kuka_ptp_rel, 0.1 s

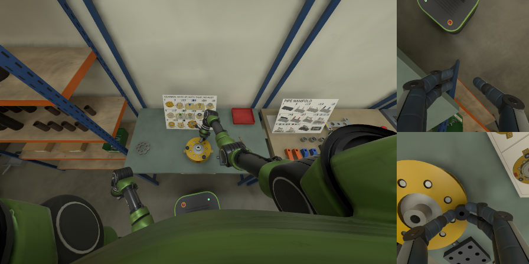R joints -4 25 50 29 -102 46, 549 -141 907, 2 0 -100, 72 -69 2, 16, tips 0 -21 144, 12 13 146, -12 13 146. L joints 26 -20 105 -39 -92 -81, 263 388 927, 0 0 -100, -57 82 0, 35, tips 0 27 146, 12 -25 147, -12 -25 147. Torso joints 839. Base. Head -11 60. Camera 99 -12 1828, 49 -9 -87, -19 -98 0

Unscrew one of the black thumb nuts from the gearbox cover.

R: PTP_REL {A1 -1.68, A2 1.37, A3 -2.33, A4 -7.44, A5 -1.11, A6 -11.03}
R: GRIP(1.9)
L: GRIP(34.4)
